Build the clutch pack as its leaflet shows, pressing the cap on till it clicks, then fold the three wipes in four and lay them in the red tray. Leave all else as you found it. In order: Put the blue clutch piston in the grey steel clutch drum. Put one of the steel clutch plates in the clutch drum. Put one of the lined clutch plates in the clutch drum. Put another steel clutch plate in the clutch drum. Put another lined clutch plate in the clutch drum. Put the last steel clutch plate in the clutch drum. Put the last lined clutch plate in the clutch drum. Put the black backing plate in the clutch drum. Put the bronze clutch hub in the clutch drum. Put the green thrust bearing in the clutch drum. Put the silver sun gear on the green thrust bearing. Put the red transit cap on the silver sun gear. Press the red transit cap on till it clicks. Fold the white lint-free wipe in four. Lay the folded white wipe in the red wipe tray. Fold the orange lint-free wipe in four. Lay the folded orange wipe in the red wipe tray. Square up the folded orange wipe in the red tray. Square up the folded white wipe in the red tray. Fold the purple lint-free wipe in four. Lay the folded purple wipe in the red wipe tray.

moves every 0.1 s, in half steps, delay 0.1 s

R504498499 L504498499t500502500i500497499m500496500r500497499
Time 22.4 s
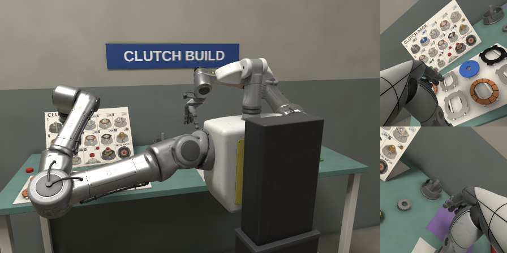C514 R500589603500600500463500593104t509490633i525612635m507613635r489613631e592543608 L392588514500600500537500407104t509510633i525388635m507387635r489387631e411590420

Lt499504499i501490496m500490499r498485495
Li501490496r498485495
R501498499 Li501490495
Li501492496
Lt500501500
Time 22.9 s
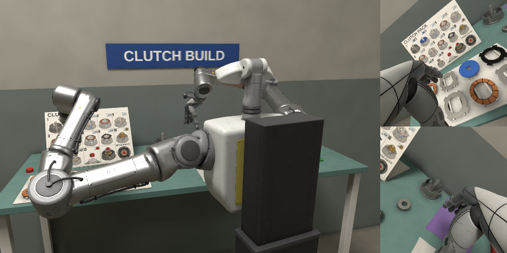C514 R500589603500600500463500593104t509490633i525612635m507613635r489613631e592543608 L392588514500600500537500407104t508514632i526377630m507378634r487371626e411590420

hold
Li500498499
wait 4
L503496497
L506494497
hold
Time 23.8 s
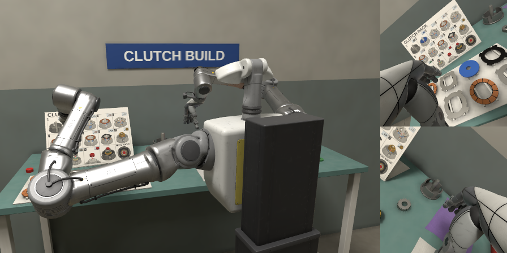C514 R500589603500600500463500593104t509490633i525612635m507613635r489613631e592543608 L392588514500600500537500407104t508514632i526371628m507378634r487371626e411590420

hold
hold
L503502503
L504506510
L505510523500502500500
L506516533
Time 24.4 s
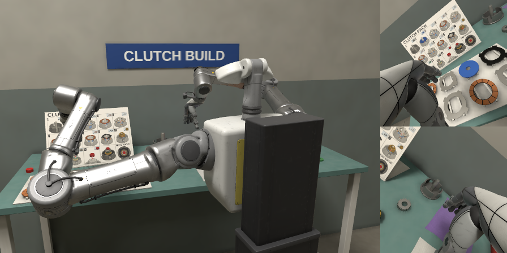C514 R500589603500600500463500593104t509490633i525612635m507613635r489613631e592543608 L392589515500600500537500407104t508514632i526371628m507378634r487371626e410589421

L510524546501502501500
L511532555501504501500
L511538564501504501500
L511540570501504501500
L512540574503506500500
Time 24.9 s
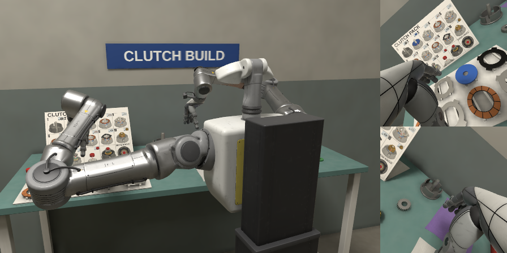C514 R500589603500600500463500593104t509490633i525612635m507613635r489613631e592543608 L394596528500600499534499406104t508514632i526371628m507378634r487371626e408584425

L514540575503506500500
L512542574503504500500
L513540571503504500500e489420546
L511534561503504500500e495414544
L507528548e495444541
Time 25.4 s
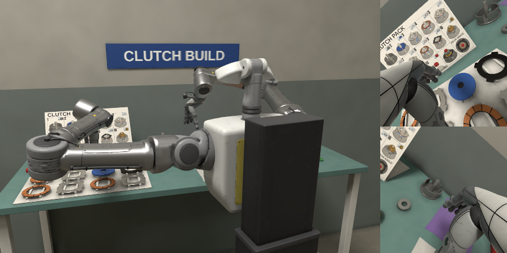C514 R500589603500600500463500593104t509490633i525612635m507613635r489613631e592543608 L397609550500600498529498404104t508514632i526371628m507378634r487371626e404562439

L506524541e484518541
L507528548506502500500e473580550
L510532557503504500500e472600560
L510530554501504501500e479586562
L510522546501504501500e489562549
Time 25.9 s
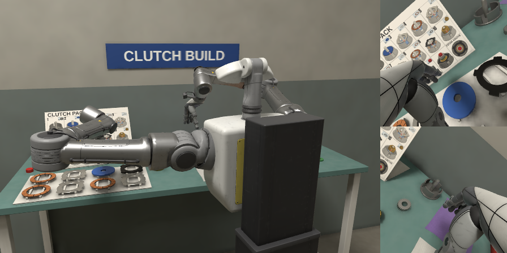C514 R500589603500600500463500593104t509490633i525612635m507613635r489613631e592543608 L398617563500600499527499404104t508514632i526371628m507378634r487371626e398576452

L509514530
L507506516
L504502504
L503500500
hold
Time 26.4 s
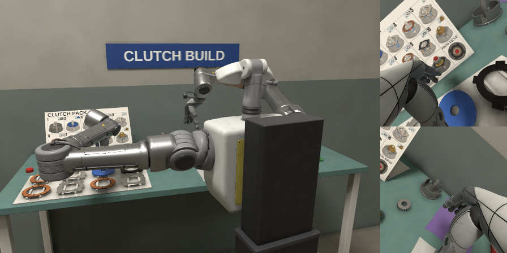C514 R500589603500600500463500593104t509490633i525612635m507613635r489613631e592543608 L399621569500600500526500403104t508514632i526371628m507378634r487371626e398581457

hold
L501500499
L501504499
L501512499
L501520499500502500500
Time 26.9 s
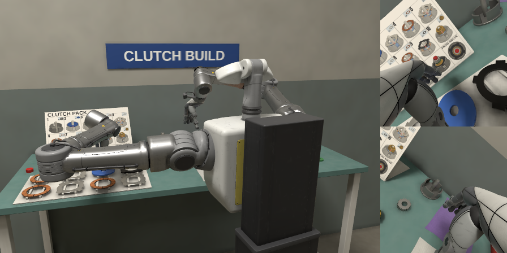C514 R500589603500600500463500593104t509490633i525612635m507613635r489613631e592543608 L399622570500600500526500403104t508514632i526371628m507378634r487371626e398582457

L501528499
L501532499
L501536499
L501536499
L501530499
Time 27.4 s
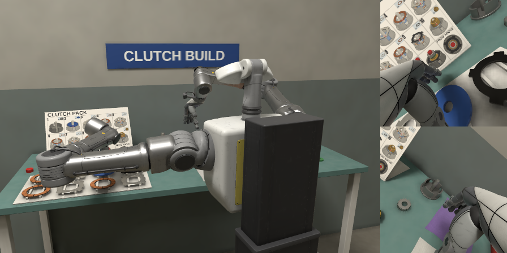C514 R500589603500600500463500593104t509490633i525612635m507613635r489613631e592543608 L399631570500600500525500403104t508514632i526371628m507378634r487371626e398587456

L501524499
L503516500
L504508499
hold
hold
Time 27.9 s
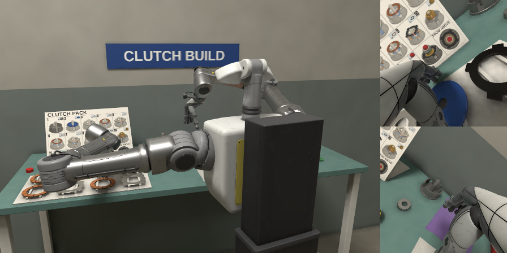C514 R500589603500600500463500593104t509490633i525612635m507613635r489613631e592543608 L399636570500600500525500403104t508514632i526371628m507378634r487371626e398590456

L501498499
L501498499
Lm500507502
Lt500498500m500508502
Lm500508502
Lm500508501
Lt500501500m500507501
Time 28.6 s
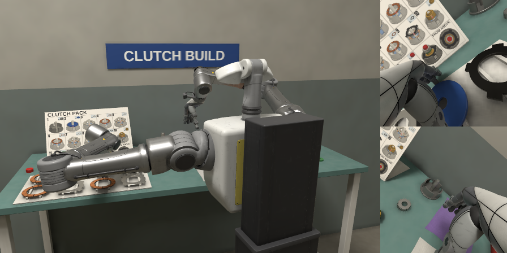C514 R500589603500600500463500593104t509490633i525612635m507613635r489613631e592543608 L399636570500600500525500403104t509512632i526371628m506386636r487371626e398590456

Lt500502499m500506500
Lm500506501
Lt500499500m500506500
Lm500506500
Lt500500501m501505500
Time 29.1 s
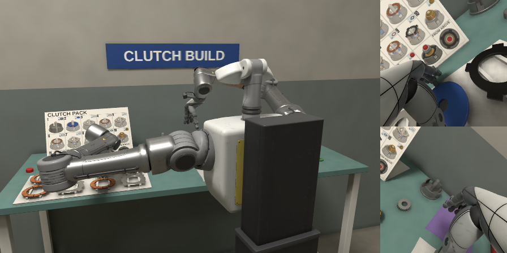C514 R500589603500600500463500593104t509490633i525612635m507613635r489613631e592543608 L399636570500600500525500403104t508514631i526371628m506394637r487371626e398590456

Lt500502500
hold
Lt500498500
Lt501497501m500502500
L501494499
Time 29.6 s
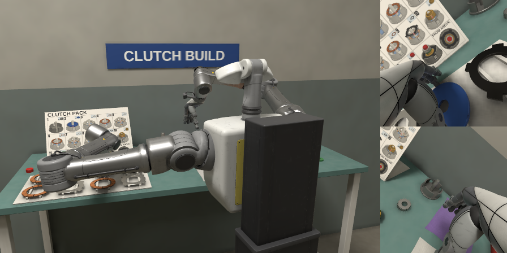C514 R500589603500600500463500593104t509490633i525612635m507613635r489613631e592543608 L399636570500600500525500403104t508516631i526371628m507396637r487371626e398590456

L501490499
L504484499
L504480499
L501474499
L501470499m500502500
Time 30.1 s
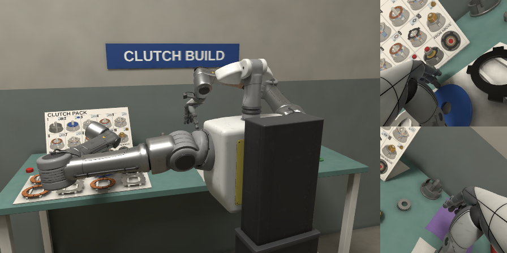C514 R500589603500600500463500593104t509490633i525612635m507613635r489613631e592543608 L399633570500600500525500403104t508514631i526371628m507397637r487371626e398588456

L504470499
L504476499
L501484499
L501490499
L501494499t500501500
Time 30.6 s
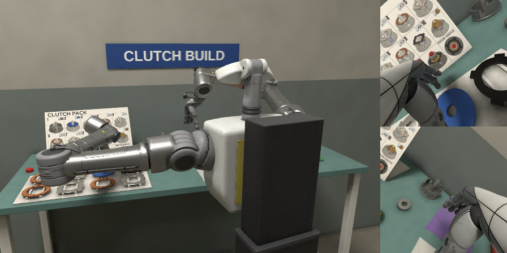C514 R500589603500600500463500593104t509490633i525612635m507613635r489613631e592543608 L399627570500600500525500403104t508513632i526371628m507399637r487371626e398585456

hold
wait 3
Lt500503499i500497498m500497499r500499499
Lt499511495i499491493m500487495r500497497
Lt498519489i499489489m500471486r501490491
Lt498520487i499486486m499465479r502489489
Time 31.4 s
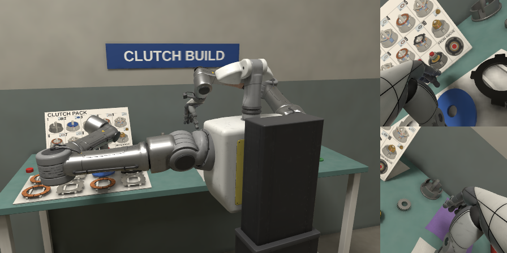C514 R500589603500600500463500593104t509490633i525612635m507613635r489613631e592543608 L399627570500600500525500403104t507525627i525365623m507384632r487368623e398585456

Lt499515488i499492489m499476483r502491489
Li500496493
Lm500494495r500497494
Lm500496497
Lt500500499i500503503m500501502r500505504
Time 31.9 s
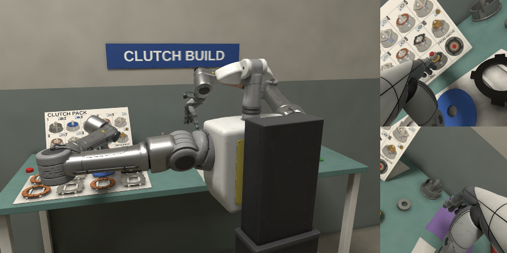C514 R500589603500600500463500593104t509490633i525612635m507613635r489613631e592543608 L399627570500600500525500403104t506539615i525357612m507358613r489358610e398585456

L503498497500502500500t500497502i500507507m500507507r500509508
L503498497500504500500t501493504i500510509m500510509r500512510
L503498497500508500500t501492508i500511509m500511509r500511509
L503498497500512500500t501489509i500511509m500511509r500511509
L503500497500516500500t501488507i500511508m500511508r500504504
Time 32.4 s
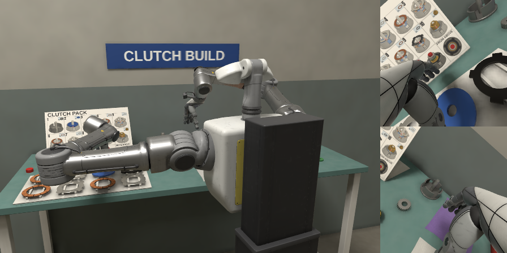C514 R500589603500600500463500593104t509490633i525612635m507613635r489613631e592543608 L399627569500600500519500402104t506530623i525371624m506371625r489373623e398584456

L503500497500520500500t501488506i500505504m500505504r500505503
L503502494503524500500t501492503i500505503m500505503r500503502
L503502494503524500500t500498501i500501500m500501500
L503502494500526500500t498503499i500506503m500505502
L503502494500526500500t499504498i500501501m500501501
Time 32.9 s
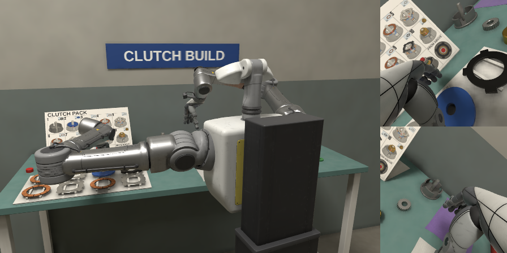C514 R500589603500600500463500593104t509490633i525612635m507613635r489613631e592543608 L399629569500600500498500400104t508520629i525379629m506379630r489378627e398583455

L503502494500526500500t500501499i500501501
L503502494500526500500t500500498
L503502494500526500500t500498500
L503502494500524500500t500497501
L502500496500522500500t500491503i500505502m500503500
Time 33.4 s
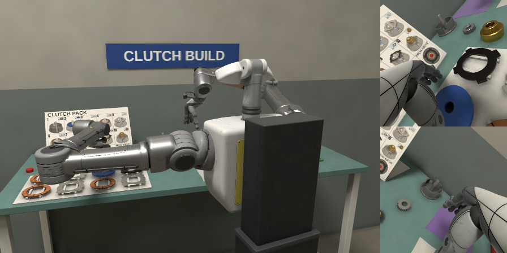C514 R500589603500600500463500593104t509490633i525612635m507613635r489613631e592543608 L399630567500600501476501403104t508520627i525380630m506379631r489378627e398583456

L503500497500522500500t500498501i500499500m500500499
L503500497500518500500i500499500m500499500
L504502496499514499500m500498500
L502500496500510500500
L503498497499506501500
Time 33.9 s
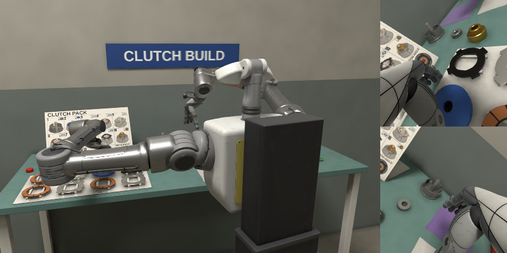C514 R500589603500600500463500593104t509490633i525612635m507613635r489613631e592543608 L399631567500600501459501409104t508517629i525380631m506379631r489378627e398585458

hold
hold
L501498499
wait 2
L503500497
L503504497
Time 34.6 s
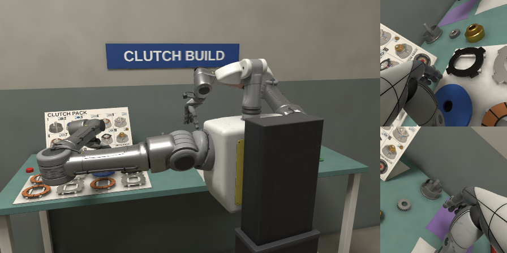C514 R500589603500600500463500593104t509490633i525612635m507613635r489613631e592543608 L399631567500600500458500409104t508517629i525380631m506379631r489378627e398585458

L501508499
L503512500t500501500
L503514500
L503514497
L503510497
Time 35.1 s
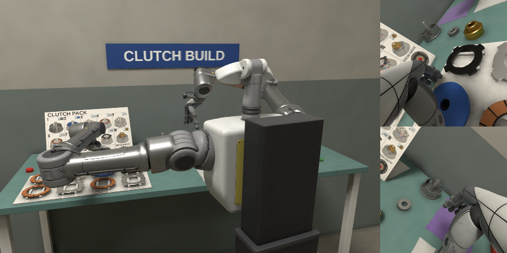C514 R500589603500600500463500593104t509490633i525612635m507613635r489613631e592543608 L399634567500600500458500409104t508518629i525380631m506379631r489378627e398587458

L503506497
hold
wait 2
Lt501492504m500510503
Lt501491504m501512502
Lt501489504m501511502
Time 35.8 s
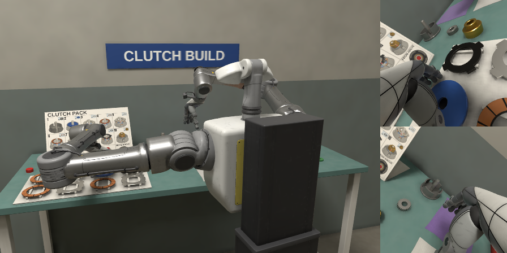C514 R500589603500600500463500593104t509490633i525612635m507613635r489613631e592543608 L399636567500600500458500409104t508515631i525380631m506384633r489378627e398587458

Lt503481505m501510502
Lt503480505m501509502
Lt503477505m501510502
Lt504475504m500511501
Lt504473504
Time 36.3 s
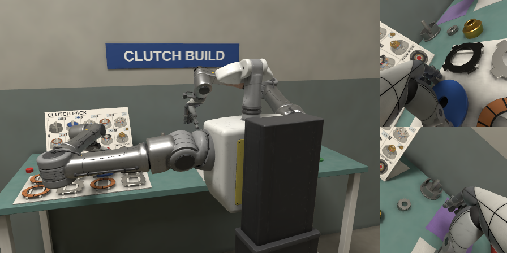C514 R500589603500600500463500593104t509490633i525612635m507613635r489613631e592543608 L399635566500600500458500409104t509505634i525380631m508388634r489378627e398587458

Lt504475503m500514500
Lt503477503m500516501
Lt503479503m500518501
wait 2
L503500500
L503498500
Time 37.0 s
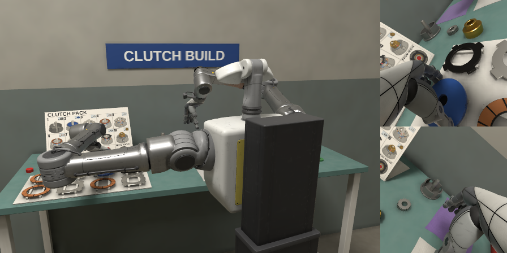C514 R500589603500600500463500593104t509490633i525612635m507613635r489613631e592543608 L399635567500600499458499409103t510501635i525380631m508384634r489378627e398587458

L503494500
L503490500
L504484499
L503478497
L503474497
L501476499
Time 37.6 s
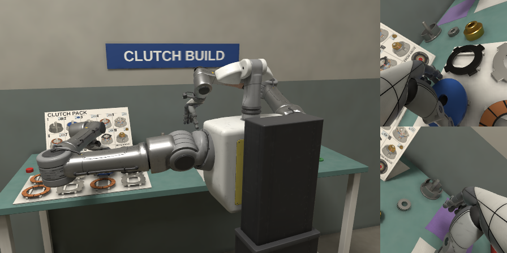C514 R500589603500600500463500593104t509490633i525612635m507613635r489613631e592543608 L399632567500600500458500409103t510501635i525380631m508384634r489378627e398585458

L503480500
L503484500
L503486497
L503490497
hold
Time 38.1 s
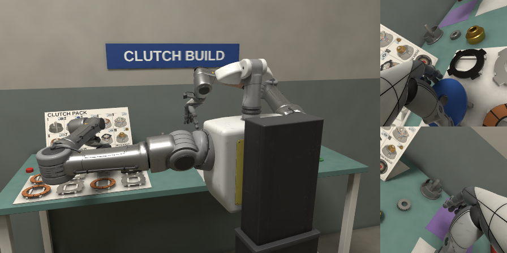C514 R500589603500600500463500593104t509490633i525612635m507613635r489613631e592543608 L399628567500600500458500409103t510501635i525380631m508384634r489378627e398584458

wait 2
Li501496499r498495499
hold
Li501496498r498495499
Li500495497r499496499
Li500496498r499496499
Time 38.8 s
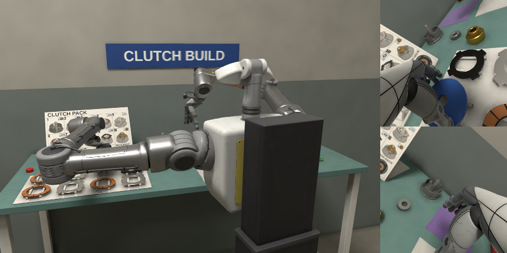C514 R500589603500600500463500593104t509490633i525612635m507613635r489613631e592543608 L399628567500600500458500409104t510501635i526376629m508384634r487373626e398584458

Li500499500r500496499
hold
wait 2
L507494502
L510490504
L518482510
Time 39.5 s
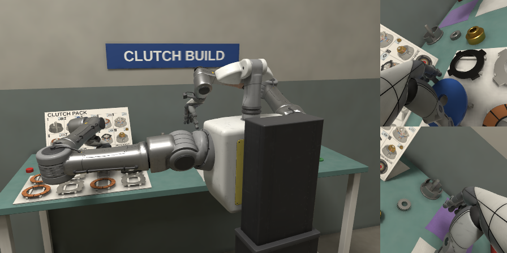C514 R500589603500600500463500593104t509490633i525612635m507613635r489613631e592543608 L399628567500600500458500409104t510501635i526373628m508384634r486368625e398584458

L527476516500502500500
L535470525
L542466529501502499500
L547460535503502500500
L553460538501504501500
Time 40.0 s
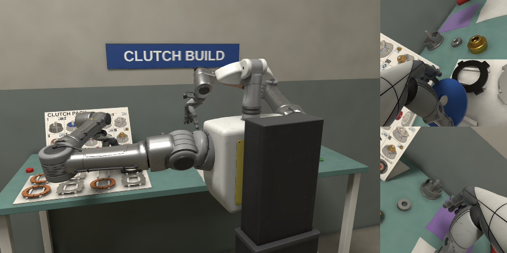C514 R500589603500600500463500593104t509490633i525612635m507613635r489613631e592543608 L407621573501600500457500410104t510501635i526373628m508384634r486368625e397585466

L556464544500504500500
L557470548
L557476548501502499500
L557478548
L557480551501504501500
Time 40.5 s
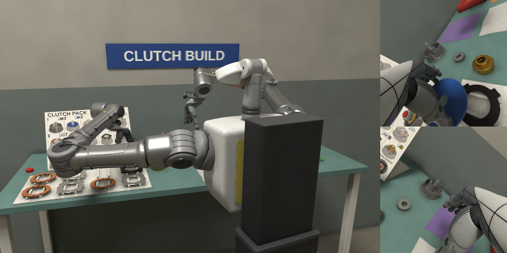C514 R500589603500600500463500593104t509490633i525612635m507613635r489613631e592543607 L420615584501600500455500411104t510501635i526373628m508384634r486368625e397587479

L555486552
L555488552
L555488552501502499500
L555488555
L555490555501504501500
